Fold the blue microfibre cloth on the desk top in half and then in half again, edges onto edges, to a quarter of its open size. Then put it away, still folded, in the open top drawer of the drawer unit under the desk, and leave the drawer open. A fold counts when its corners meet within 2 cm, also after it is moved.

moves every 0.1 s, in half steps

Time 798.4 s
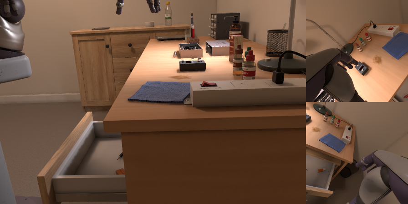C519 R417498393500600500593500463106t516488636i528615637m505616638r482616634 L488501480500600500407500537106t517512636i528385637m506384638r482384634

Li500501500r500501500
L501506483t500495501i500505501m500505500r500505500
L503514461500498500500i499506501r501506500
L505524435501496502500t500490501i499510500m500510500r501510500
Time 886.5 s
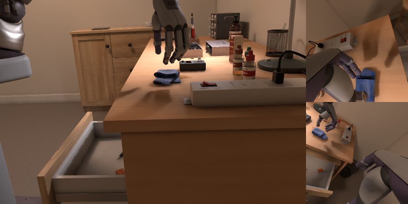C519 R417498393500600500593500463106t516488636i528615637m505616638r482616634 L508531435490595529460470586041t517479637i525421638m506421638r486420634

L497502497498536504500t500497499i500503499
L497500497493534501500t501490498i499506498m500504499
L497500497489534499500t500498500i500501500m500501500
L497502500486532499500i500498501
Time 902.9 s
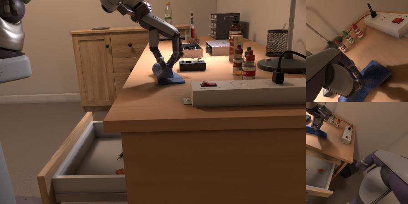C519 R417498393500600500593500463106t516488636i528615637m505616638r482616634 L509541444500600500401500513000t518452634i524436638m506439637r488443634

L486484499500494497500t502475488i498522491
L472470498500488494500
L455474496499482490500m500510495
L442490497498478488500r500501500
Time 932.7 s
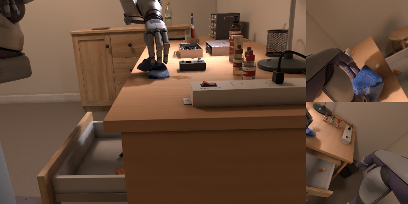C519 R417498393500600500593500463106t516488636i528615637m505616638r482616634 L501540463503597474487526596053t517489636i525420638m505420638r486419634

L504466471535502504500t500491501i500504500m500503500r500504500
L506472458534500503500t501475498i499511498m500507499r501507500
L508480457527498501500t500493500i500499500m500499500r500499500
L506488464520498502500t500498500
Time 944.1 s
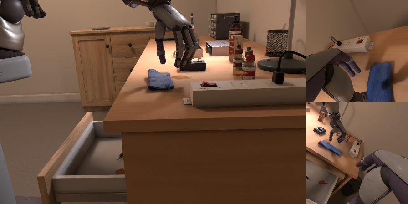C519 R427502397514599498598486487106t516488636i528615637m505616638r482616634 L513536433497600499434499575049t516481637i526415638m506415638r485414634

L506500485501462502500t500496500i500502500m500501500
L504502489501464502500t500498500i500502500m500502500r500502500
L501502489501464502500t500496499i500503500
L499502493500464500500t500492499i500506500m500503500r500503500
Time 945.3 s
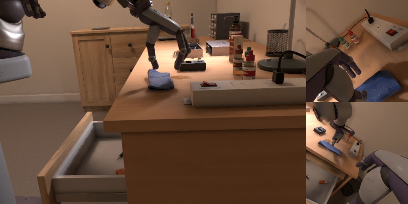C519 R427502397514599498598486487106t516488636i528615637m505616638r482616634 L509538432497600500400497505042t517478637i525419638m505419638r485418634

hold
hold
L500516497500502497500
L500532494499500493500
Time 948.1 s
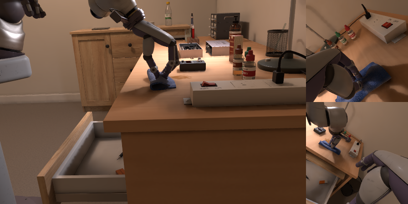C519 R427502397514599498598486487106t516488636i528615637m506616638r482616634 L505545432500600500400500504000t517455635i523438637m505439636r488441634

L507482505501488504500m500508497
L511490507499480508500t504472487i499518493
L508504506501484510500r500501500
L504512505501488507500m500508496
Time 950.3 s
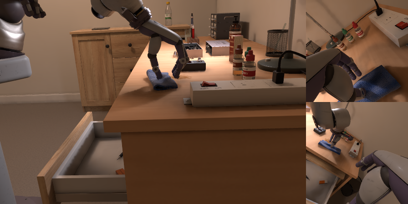C519 R427502397514599498598486487106t516488636i528615637m506616638r482616634 L510545434499600500400499491033t517473637i525424638m505424638r486423634

L503488500500500506500t500504500
L500480500500500503500
L499474498500500494500
L503474497499508493500t500501500r500499500
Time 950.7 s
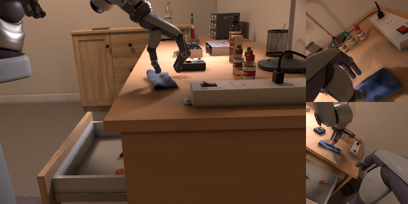C519 R427502397514599498598486487106t516488636i528615637m505616638r482616634 L510540433500600500400500492038t516476637i525421638m506421638r486421634

L512478495497522500500
L517484496497532505500t500501500i500499500m500499500r500499500
L516490497497536505500r500499500
L512494498497536503500t500501500i500499500m500499500r500499500
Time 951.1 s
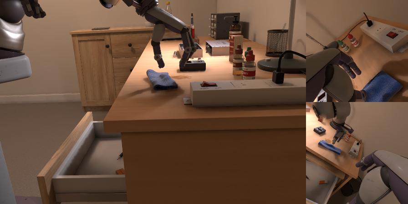C519 R427502397514599498598486487106t516488636i528615637m506616638r482616634 L513537433497600498401498516040t516476637i525421638m505420638r486420634

L510494499498536501500i500499500m500499500
L508494501498536501500t500502500i500499500m500499500r500499500
L505496503498536501500
L504496507500536500500i500499500m500499500r500499500
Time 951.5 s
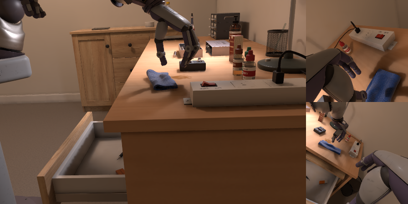C519 R427502397514599498598486487106t516488636i528615637m505616638r482616634 L515536433496600499410497543042t516478637i525420638m505419638r486419634

L502496509499538498500
L499496511499538498500t500501500i500499500m500499500r500499500
L496498517500536500500i500499500m500499500
L493498516500536500500t500501500i500499500m500499500r500499500
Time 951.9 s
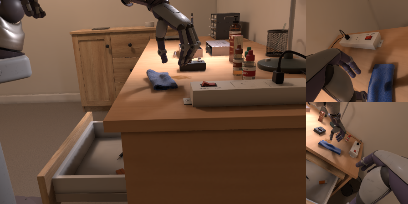C519 R427502397514599498598486487106t516488636i528615637m506616638r482616634 L514535436497600500425498567044t516479637i525418638m505418638r485418634

L491498518500538500500i500499500m500499500r500499500
L490498522499538498500
L488500523500536497500
L485502526500538497500
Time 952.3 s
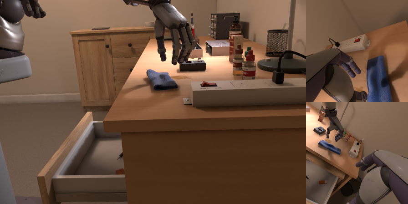C519 R427502397514599498598486487106t516488636i528615637m506616638r482616634 L512535440499600501448499585045t516479637i525418638m506417638r485417634

L482502528500538500500
L480500532500536500500
L480500532500536500500
L480502530500534500500
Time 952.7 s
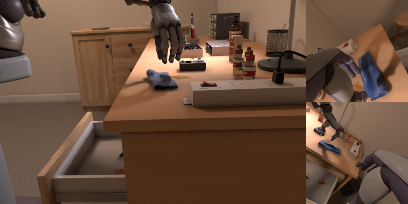C519 R427502397514599498598486487106t516488636i528615637m505616638r482616634 L508535447500600501474499596045t516479637i525418638m505417638r485417634

L482502528500528500500
L487500519498518501500
hold
hold
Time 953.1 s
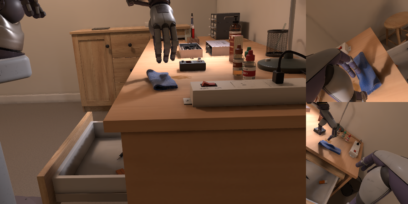C519 R427502397514599498598486487106t516488636i528615637m505616638r482616634 L505535451500600500485500599045t516479637i525418638m506417638r485417634

L500500500500500500500
hold
hold
L498518501492502499500i500501500m500501500
L495536504485504497500r500501500
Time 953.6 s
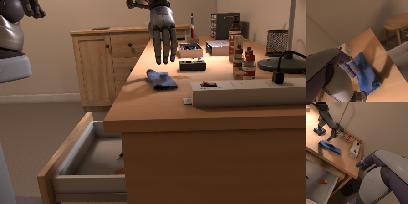C519 R427502397514599498598486487106t516488636i528615637m506616638r482616634 L505537451500600496486504599045t516479637i525418638m506418638r485417634

L497544505487502498500
L498542504492502499500
L498536501494502500500
L498526501
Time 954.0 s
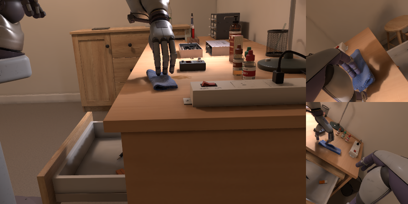C519 R427502397514599498598486487106t516488636i528615637m505616638r482616634 L505546451501599489488511599044t516479637i525419638m506418638r485418634

L500516500
L500510500t500497500i500503500m500503500r500502500
L500510497497500500500t500496500m500501500r501506500
L499510496494500500500t501487498i499507499m500503499
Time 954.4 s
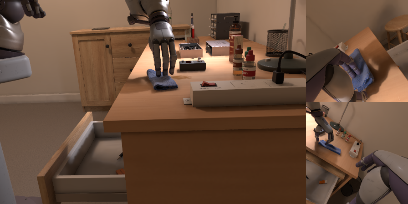C519 R427502397514599498598486487106t516488636i528615637m506616638r482616634 L505546451502599489487512599043t517479637i525421638m505420638r486422634

L500512494494500500500t501476495i499512497m500506498r500504500
L501512492492500499500t502474494i499514497m500508498r500503500
L499508493492500499500t502476492i499515496m500509498r500503500
L499504496494500500500t502482493i499513496m500509498r500505500
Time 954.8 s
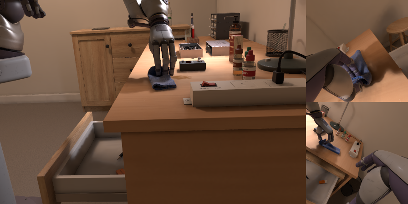C519 R427502397514599498598486487106t516488636i528615637m505616638r482616634 L505547449502599484487517598005t518452631i524433635m506428635r486426634

L500504497494500500500t501487495i499512497m500508499r500505500
L502504496494500500500t501488496m500507499r500505500
L500504494494500500500t501487495i499513496m500506499r500504500
L500504494494500500500t502485494i499514495m500507498r500505500
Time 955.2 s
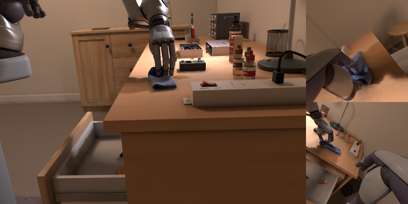C519 R427502397514599498598486487106t516488636i528615637m505616638r482616634 L505547448503598479488521597001t518451631i524434636m506433635r487432634

L500506494494500500500t502484494i499515495m500507499
L500506494494500500500t502484493i499516494m500507498r500503500
L499506496494500500500i499517494m500508498r500502500
L499506498494500500500t502483492m500508497r500503500
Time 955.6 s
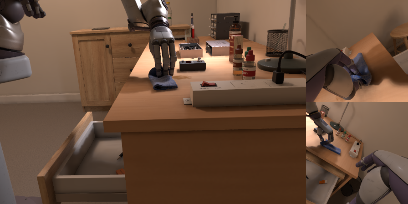C519 R427502397514599498598486487106t516488636i528615637m505616638r482616634 L505547447504596474488526596000t518451632i524434637m506434636r487436634

L499506498494500500500i499518493
L499506498496500501500t502482492m500508497r500502500
L499502498501500502500m500509497
L499498498507500502500i498519493r500501500
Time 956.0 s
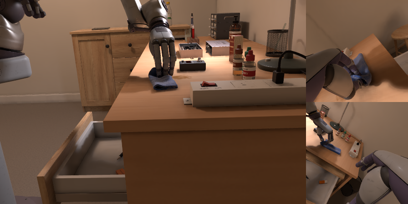C519 R427502397514599498598486487106t516488636i528615637m505616638r482616634 L505547447504596473487527595000t518451632i524434637m505435637r487438634

L499492493514500501500t502482492
L499486490521500503500t502481491m500509496r500501500
L501480489524500503500t502480491i498520492m500509496r500501500
L502478490525500502500m500509496r500502500
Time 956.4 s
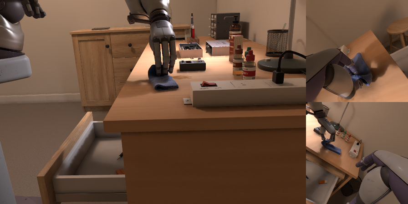C519 R427502397514599498598486487106t516488636i528615637m506616638r482616634 L505544446501599488487512598000t518451633i524435638m506436637r487439634

L502478487524500503500
L502480487520500502500t502479490i498521492m500510496
L502488493511500501500
hold
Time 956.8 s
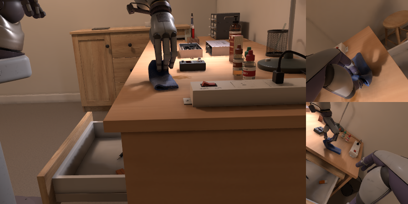C519 R427502397514599498598486487106t516488636i528615637m506616638r482616634 L506540444500600500487500599000t518452633i524435638m505437637r487441634

Lt502478489r500501500
Li498521491
L500498497
L501484486503500500500
L502472472506500500500
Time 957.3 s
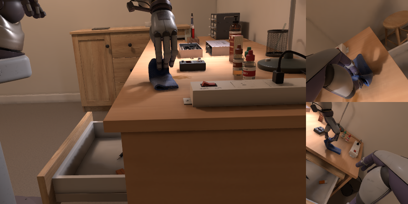C519 R427502397514599498598486487106t516488636i528615637m505616638r482616634 L506538442500600502487498599000t518452633i524435638m506437637r488442634

L504472458506498500500m500509496
L507482450507498502500
L508498444t502477489
L506514442503498500500m500509496
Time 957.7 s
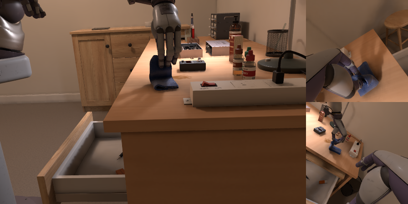C519 R427502397514599498598486487106t516488636i528615637m506616638r482616634 L507536431499600506486494599000t519452633i524435638m505437637r488442634

L504524455503498500500r500501500
L502526472i498522491
L503522485m500510495
L502518493
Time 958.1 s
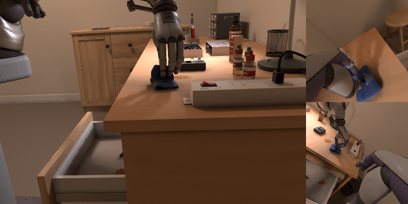C519 R427502397514599498598486487106t516488636i528615637m506616638r482616634 L508541426499600507485493599000t518452634i524435638m505438637r488442634

hold
L500504500
hold
hold
L500502497497500500500
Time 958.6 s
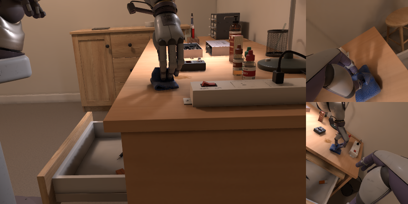C519 R427502397514599498598486487106t516488636i528615637m505616638r482616634 L508542425499600507485493599000t519452634i524435638m506438637r488442634

Lt501484494i499517494m500507497r500498500
L502502496497500500500t499502500i500504497m500498499r499491500
L500500494496500498500t498510503i500500499m500497500r499492500
L500500494494500500500t498518503i501494499m500491500r499492499
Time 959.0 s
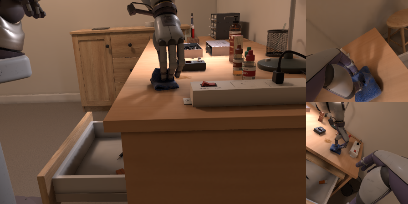C519 R427502397514599498598486487106t516488636i528615637m506616638r482616634 L508542424500600504486496599005t517457635i524436637m505435637r487435634

L502498496494500500500t498514503i500496500m500495501r500497500
L502500496496500498500t499516501i501493500m500493500r499493500
L500500494496500498500t500505500i500498500m500499500r500496500
L499500493t500505500i501493501m500494500r499492500
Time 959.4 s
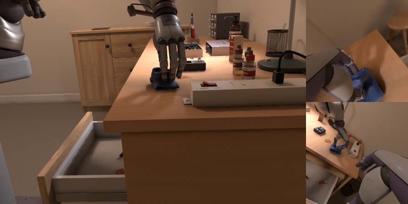C519 R427502397514599498598486487106t516488636i528615637m506616638r482616634 L508542423500600500486500599027t516472637i524429638m506428638r486429634

L500500494t501504500i501493500m500493500r499492500
L502500496
hold
Lt500501500i500499500
hold
Lt500502500i500497500m500498500r500498500
